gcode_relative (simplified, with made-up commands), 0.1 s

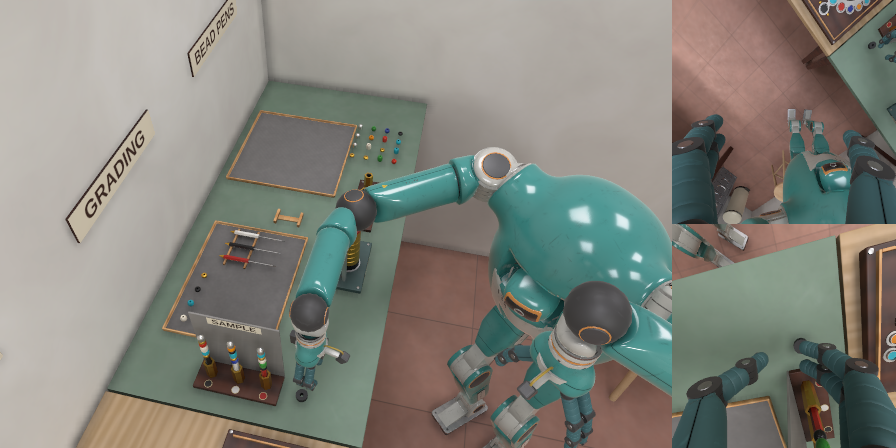R 600 -148 95, -2 1 -100, 83 56 -1, 33, tips 0 -26 145, 12 25 146, -12 25 147. L 431 218 444, 0 0 -100, 0 -100 0, 126, tips 0 75 145, 12 -74 147, -12 -74 147. Base. Camera 878 341 1222, -37 -55 -75, -84 54 2

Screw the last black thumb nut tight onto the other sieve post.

T1 G91 G1 X7.9 Y0.9 Z-7.6 A0.0 B-0.1 C1.6 S33.6
